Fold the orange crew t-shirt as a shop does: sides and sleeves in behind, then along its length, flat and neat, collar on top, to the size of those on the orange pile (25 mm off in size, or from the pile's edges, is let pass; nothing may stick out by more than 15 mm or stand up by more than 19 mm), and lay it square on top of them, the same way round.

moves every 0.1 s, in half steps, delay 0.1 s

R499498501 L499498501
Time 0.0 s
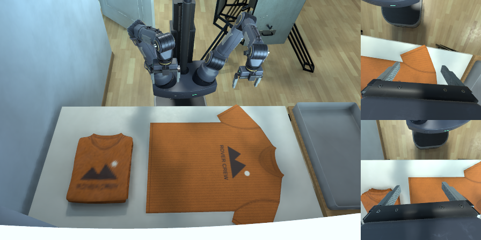C557 R488713442500600500599500510110e452686504 L593730452500600500599500511110e596686529

B504503499
B513509496
B525518491
L504502499 B536526487
B544532485
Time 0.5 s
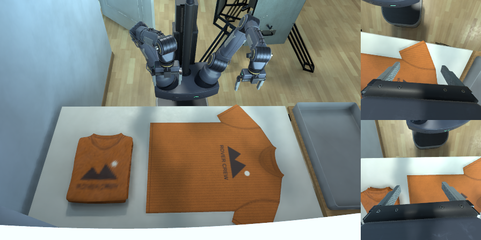C557 R491713437500600500600500509110e455686500 L597729444500600500600500509110e599686523

R501500501 B549535484
B549534484
B544531485
B537526487
B527519491
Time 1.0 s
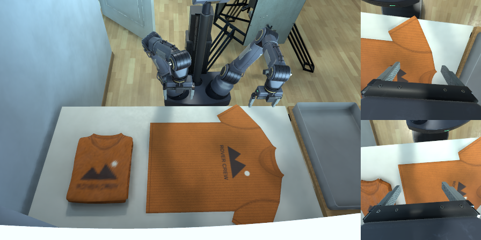C557 R505713415500600500600500503110e472686481 L610730417500600500600500503110e617686496

B514510495
hold
hold
hold
hold
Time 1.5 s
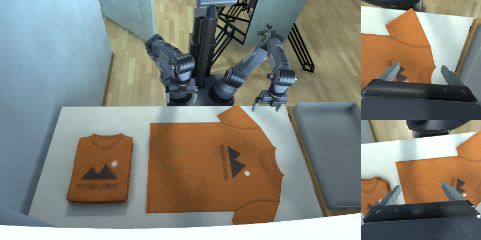C557 R507713412500600500600500502110e476686476 L613729412500600500600500502110e622686488

hold
hold
hold
R500494503 L499494501
R500482503e501484499 L499482501e499484499
R499468501e500466500 L500466503e500466500
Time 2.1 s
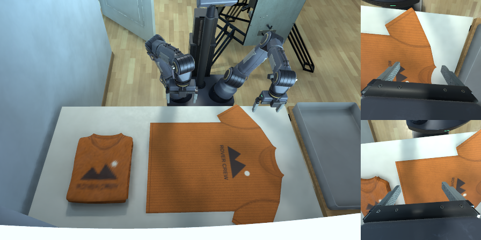C557 R507712411500600500600500502110e476686476 L613729412500600500600500502110e622686488

R499454501e501454499 L500452503e501454499
R500444503e503456494 L500446503e500456497
R500444503e504458493 L500446500e499458496
R499452501e501458496 L499452501e499458496
R499460501e501458499 L500458503e499458499
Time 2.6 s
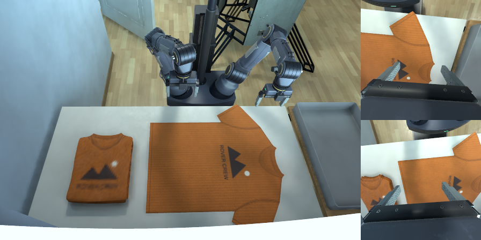C557 R507700411500600500600500502110e477676475 L613716412500600500600500502110e622676488

R499460501e500458500 L500458503e500458500
R500460503e500458500 L500460503e500458500
R500458503e500458500 L500460503e501458499
R500458503e501458499 L499458501e501458499
R499456501e500458497 L499456501e500458497
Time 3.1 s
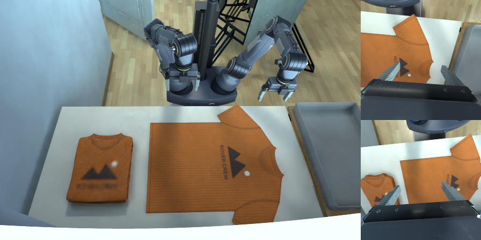C557 R507689411500600500600500502110e477665475 L613706412500600500600500502110e622665488

R499464501e497458500 L499464501e500458500
R500476503e496464504 L500476503e500464503
L500490503
hold
hold
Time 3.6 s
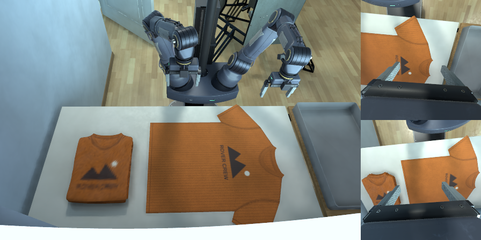C557 R507683411500600500600500502110e476656476 L613700412500600500600500502110e622656488

hold
hold
R494512500500492500500 L501510501500506500500
R487528499500486500495 L504522499500514500495
R482540496500480500500 L506532497500520500500
R482544496499478499491 L506536497500522500491
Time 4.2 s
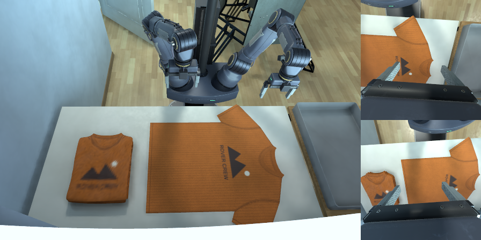C557 R506686411500600500600500507110e475656477 L613702411500600500600500497110e622656488

R480548495499476499500 L507540498500522500500
R477552495500474500491 L508544497500524500496
R477556495500472500500 L508546497497528500500
R476560493499472501495 L510550496497530500495
R474564495499470501500 L510550496500530500500
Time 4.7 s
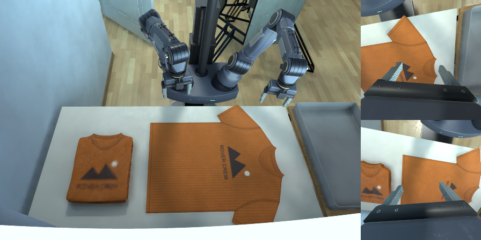C557 R501700409500600500596500529097e471656480 L615713410500600500597500475097e623656488

R473566493500468500495 L510554496500532500495
R472568492500466500500 L510558493500534500500
R472570492500466500495 L511558494500534500495
R470572494500466500500 L511558494500534500500
R470572494499466499496 L511560494499534499496
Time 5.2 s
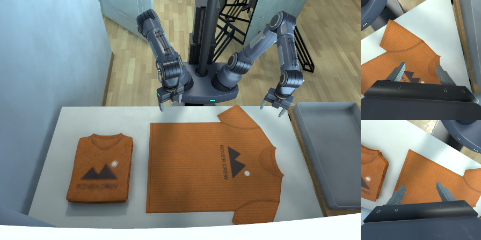C557 R494717406500600500583500555082e469657481 L618728408500600501586501448082e624657485

R469574492499464499500 L511560494499536499500
R470574491500464500495 L510560496500536500495
R470574491499464501500 L510560493499536501500
R472572492499466501495 L510560493499534501495
R470572494500466500500 L510560496500534500500
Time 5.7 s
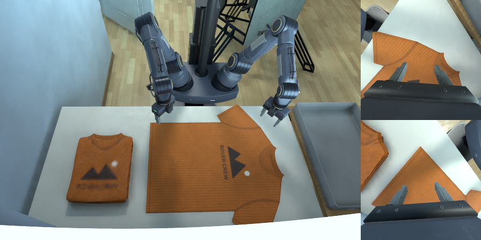C557 R486737404500600500561500579073e467659477 L621745406500600500565500424073e625659480

R472572492500466500495 L511558494499534499495
R472570492499466499500 L511558494499534499500
R473566493497468500496 L510554496500532500496
R473564493499468501500 L510552496500530500500
R476560493500470500496 L508550494500530500496
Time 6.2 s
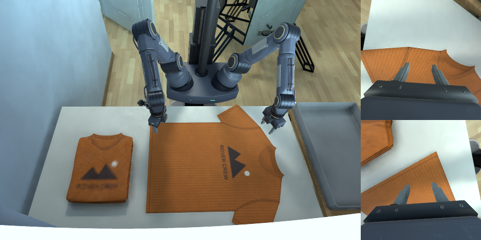C557 R478756401500600500534500594059e464662470 L624760404500600500538500408059e627663472

R476558493500472500500 L508548494500528500500
R477556495500474500497 L507544496499526501497
R480550495500476500500 L508542497497524500500
R482546496499478501500 L508538497499522499500
R484540496497480500500 L507534498500520500500
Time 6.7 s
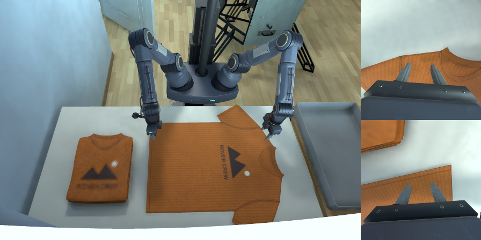C557 R472772399500600501510499600052e461668462 L626773402500600500514500401052e630668465

R486534497500484500500 L504528499500518500500
R490520499500490500500 L503516500
R497506500500496500497 L500504500500502500497
R500498503497500500497 L501498501500500500497
R501498501500502500497
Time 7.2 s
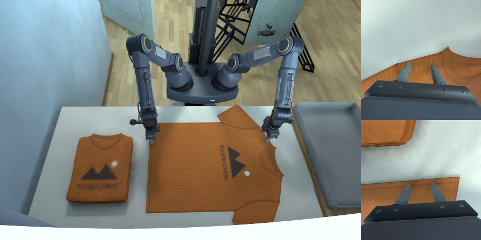C557 R469779398500600501497499600052e458671458 L627779402500600500502500400052e632670462

R500498503500500500500
hold
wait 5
L500498503
hold
hold
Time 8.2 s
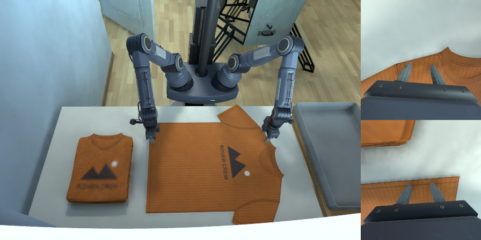C557 R470779398500600500498500600049e458671459 L627779402500600500502500400049e632670462

hold
R501502501 L499502501
R500506500 L499506501
R500510500 L499510501
R499510501 L501512501
R500510503 L501510501
R500508503 L500508500
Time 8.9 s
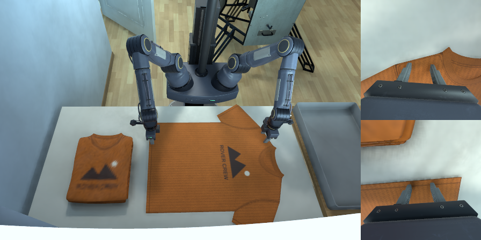C557 R470781398500600500498500600049e458672457 L627781402500600500502500400049e632671461

hold
hold
R499504501500500500496 L501504501500500500496
hold
hold
hold
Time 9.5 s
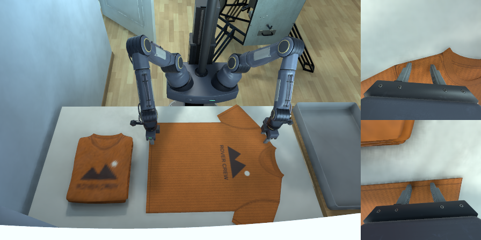C557 R470782398500600500498500600047e458672457 L627782401500600500502500400047e632671460

L500504503
hold
R500504503500500500496 L500504503500500500496
hold
hold
R500504503500500500495 L500504503501500499495
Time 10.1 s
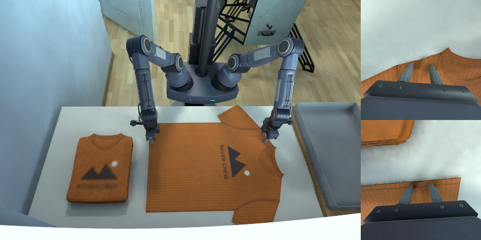C557 R470782398500600500498500600041e458672457 L627782401500600500502500400041e632671461

hold
hold
hold
R500504503500500500495 L500504503500500500495
hold
hold
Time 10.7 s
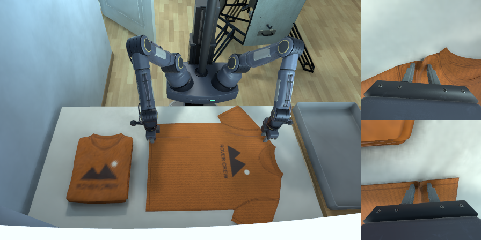C557 R470782398500600500498500600032e458672457 L627782401500600500502500400032e632671460

hold
R500504503500500500495 L500504503500500500496
hold
hold
hold
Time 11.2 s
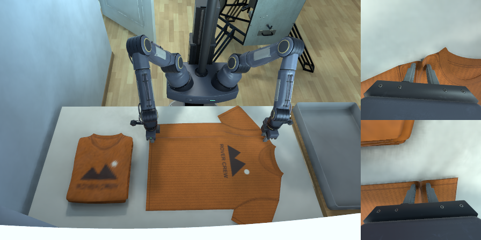C557 R470782398500600500498500600027e458672457 L627782401500600499502499400028e632671461

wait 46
R499504501501500499496 L500504503501500501495
hold
L500504503501500499500
R500504503
hold
hold
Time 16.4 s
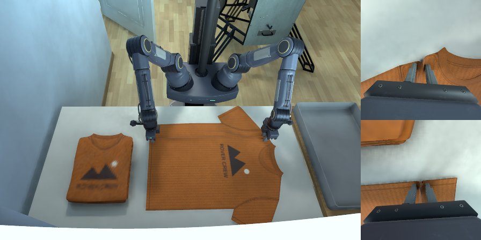C557 R470782398500600500498500600023e458672457 L627782401500600500502500400023e632671460

R500504503500500500495 L499504504500500500495
hold
L501504504
hold
R500504503500500500495 L500504503501500501495
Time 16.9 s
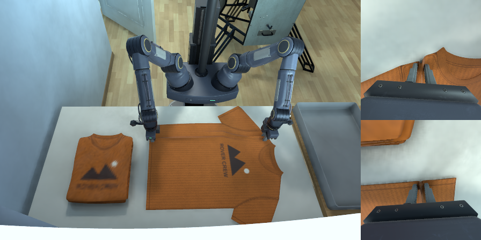C557 R470782398500600500498500600019e458672457 L627782401500600500502500400018e632671460

hold
hold
hold
R500504503500500500493 L500504503501500499493
R500504503500500500493 L500504503501500499493
hold
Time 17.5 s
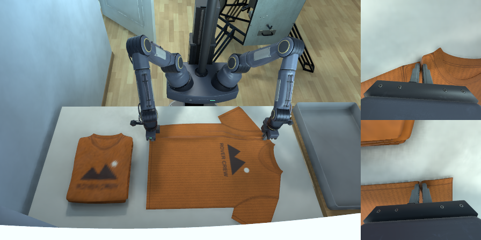C557 R470782398500600500498500600006e458672457 L627782401500600500502500400005e632672460

L500504503500500500500
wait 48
R499492501 L500492503
R500478500 L501478501
R500466497 L501466499
R500460497 L500460497
